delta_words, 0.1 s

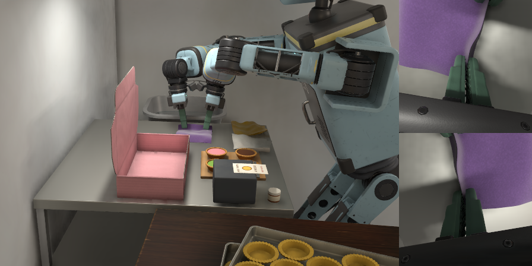R -39 554 1577, 19 97 -12, -3 -12 -99, 4. L 42 554 1570, -19 97 -12, 3 13 99, 4. Base. Camera 580, 1 35 94, 100 -3 0

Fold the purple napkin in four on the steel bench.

R left 1 tipaway 1 open 6 L away 1 tipaway 1 open 6 B500500500
